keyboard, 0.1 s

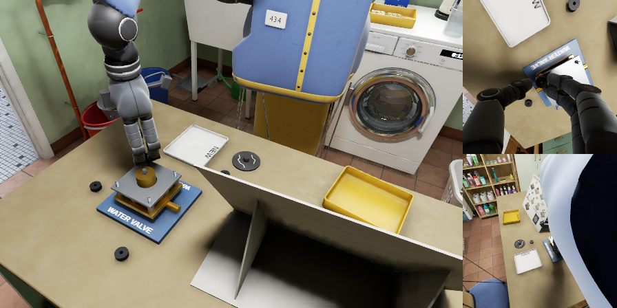R -182 445 517, 1 100 0, 47 0 -88, 26, tips 0 -25 177, 15 23 178, -15 23 178. Camera 552, 2 66 75, 100 -3 0

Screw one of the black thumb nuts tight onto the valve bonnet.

> q10
